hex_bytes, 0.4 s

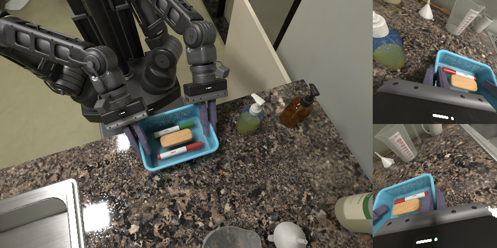R -130 598 181, 33 69 -65, -94 16 -31, 11. L 58 598 243, 12 68 -72, -94 -16 -31, 11. Camera 1547, -2 91 40, 100 2 0

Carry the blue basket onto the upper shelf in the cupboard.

8387EC7C4800800800EDD84080F7C9800800800EDB
